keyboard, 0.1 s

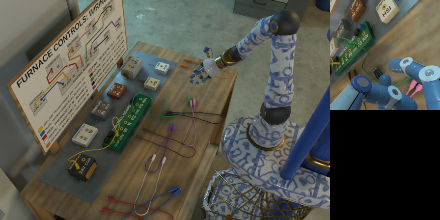R 134 1088 1095, -76 64 5, 64 76 -5, 24, tips 0 28 102, 13 7 147, -14 8 147. Base. Camera 2071, 1 77 63, 100 -1 0

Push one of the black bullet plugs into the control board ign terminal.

> x1 B 0 22 -0.1
